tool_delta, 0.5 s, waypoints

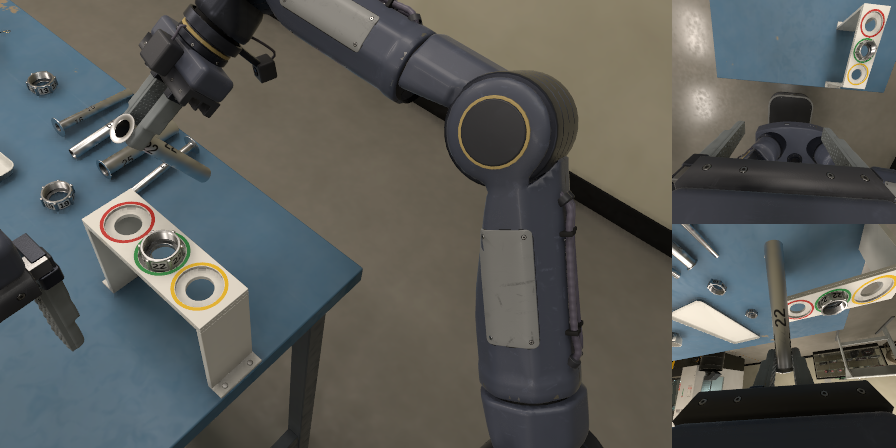R -191 480 504, -62 68 -40, 54 0 -84, 21. L -184 351 138, 0 100 0, 66 0 75, 110. Base. Camera 749, 6 78 62, 100 -8 0

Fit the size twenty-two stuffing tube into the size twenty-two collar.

R445595474514430507479 L500500500500500500500 B500500500
